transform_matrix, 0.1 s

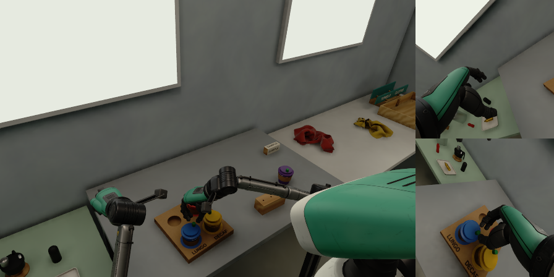R 516 31 115, 0 -1 -100, 87 49 0, 16, tips 14 31 124, 23 62 125, 6 63 125, -10 41 64, -22 40 58. L 588 262 211, 34 3 -94, -94 -7 -34, 80, tips 15 1 124, 24 -94 125, 7 -94 125, -10 -40 66, -22 -39 59. Base. Camera -44 382 852, 69 -49 -54, -56 -82 3
right matrix: -0.489 0.872 -0.002 0.516 0.872 0.489 -0.005 0.031 -0.003 -0.005 -1.000 0.115; gripper: 0.016; thumb: 0.014 0.031 0.124; index: 0.023 0.062 0.125; middle: 0.006 0.063 0.125; ring: -0.010 0.041 0.064; little: -0.022 0.040 0.058
left matrix: 0.075 -0.936 0.343 0.588 -0.997 -0.068 0.032 0.262 -0.007 -0.344 -0.939 0.211; gripper: 0.080; thumb: 0.015 0.001 0.124; index: 0.024 -0.094 0.125; middle: 0.007 -0.094 0.125; ring: -0.010 -0.040 0.066; little: -0.022 -0.039 0.059
base: 0.000 0.000 0.000

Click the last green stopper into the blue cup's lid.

right matrix: -0.489 0.872 -0.003 0.516 0.872 0.489 -0.005 0.031 -0.003 -0.005 -1.000 0.114; gripper: 0.010; thumb: 0.015 0.034 0.124; index: 0.023 0.059 0.125; middle: 0.006 0.058 0.125; ring: -0.010 0.041 0.066; little: -0.021 0.039 0.060
left matrix: 0.075 -0.937 0.342 0.588 -0.997 -0.068 0.032 0.262 -0.007 -0.344 -0.939 0.211; ring: -0.010 -0.040 0.065; little: -0.021 -0.038 0.059
